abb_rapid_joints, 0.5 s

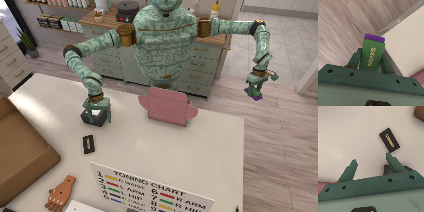R joints 89 75 -81 106 103 -93 72, 503 -431 162, 32 -7 -95, -22 -98 0, 80. L joints 111 75 -106 105 112 -92 71, 483 428 162, 21 4 -98, 22 -98 1, 49. Torso joints 324. Base. Camera 1131 -249 938, -64 12 -76, 20 98 -1
T_ROB_R: MoveAbsJ [88.9,75.4,-80.6,105.8,103.0,-92.8,71.6], vmax, fine, tool0;
T_ROB_R: g_MoveTo 79.9;
T_ROB_L: MoveAbsJ [111.2,74.9,-105.6,104.9,112.3,-92.4,70.9], vmax, fine, tool0;
T_ROB_L: g_MoveTo 48.8;
Set_torso [324.1];
Set_base [0.0,0.0,0.0];

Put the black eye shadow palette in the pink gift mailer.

T_ROB_R: MoveAbsJ [85.5,74.7,-79.3,92.6,107.1,-89.0,46.6], vmax, fine, tool0;
T_ROB_L: MoveAbsJ [111.2,74.9,-105.6,104.9,112.3,-92.5,70.9], vmax, fine, tool0;
T_ROB_L: g_MoveTo 39.1;
